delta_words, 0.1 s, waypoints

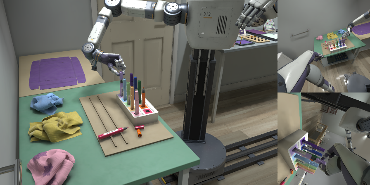R -92 476 1163, 40 34 -85, 91 0 42, 4, tips 15 33 124, 16 58 126, 6 44 69, -10 41 60, -21 40 55. L 459 203 1066, -14 94 32, 85 -6 53, 96, tips 15 12 123, 21 -106 124, 4 -106 125, -13 -107 122, -28 -104 102. Base. Camera 1456, 0 45 89, 100 0 0

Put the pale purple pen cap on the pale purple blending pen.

R down 19 tipaway 0 close 4t501504499i501495498m500500501r500500500l500500500 L right 0 tipaway 0 B500500500
